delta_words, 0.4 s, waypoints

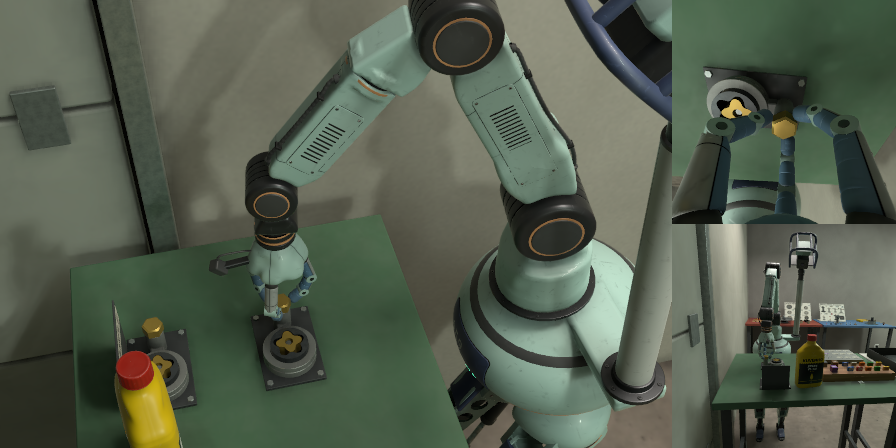R -96 1104 894, 0 100 0, 19 0 98, 30, tips 0 -23 147, 23 7 146, -16 15 146. Base. Camera 1172, -1 72 69, 100 1 0

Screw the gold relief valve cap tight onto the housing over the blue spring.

R up 2 tipaway 0 open 11t500495499i503507500m491500500 B500500500
